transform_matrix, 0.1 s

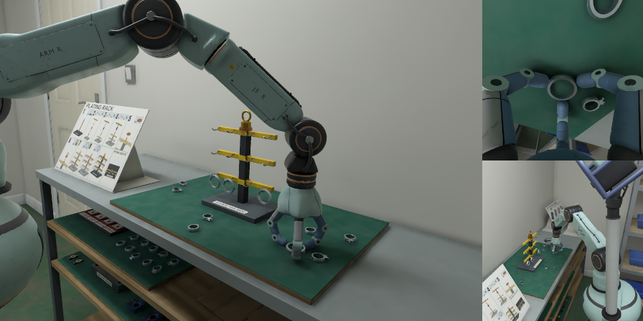R 419 -456 12, 1 0 -100, 1 -100 0, 45, tips 0 -30 133, 26 15 133, -27 16 133. Base. Camera -154 -762 356, 75 62 -23, 64 -77 4
matrix: 1.000 0.008 0.005 0.419 0.008 -1.000 -0.004 -0.456 0.005 0.004 -1.000 0.012; gripper: 0.045; thumb: 0.000 -0.030 0.133; index: 0.026 0.015 0.133; middle: -0.027 0.016 0.133
base: 0.000 0.000 0.000

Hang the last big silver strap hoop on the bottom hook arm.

matrix: 1.000 0.008 0.007 0.419 0.008 -1.000 -0.004 -0.456 0.007 0.004 -1.000 0.010; gripper: 0.021; thumb: 0.000 -0.016 0.125; index: 0.007 0.004 0.120; middle: -0.007 0.004 0.120
